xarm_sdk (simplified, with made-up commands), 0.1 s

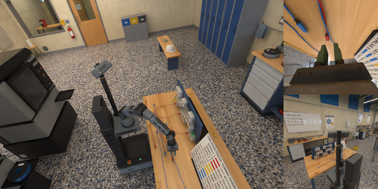R 419 -490 74, -4 -39 -92, 99 -13 1, 20. Base. Camera 216 -1064 1327, 4 76 -65, 97 -19 -15
arm.set_servo_cartesian([419.0, -490.4, 73.7, 179.4, 23.3, 82.5])
arm.set_gripper_position(179)
base.move(0.0, 0.0, 0.0)

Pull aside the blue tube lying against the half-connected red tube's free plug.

arm.set_servo_cartesian([410.7, -499.0, 73.3, 179.5, 23.5, 78.1])
base.move(0.2, 0.0, 0.0)
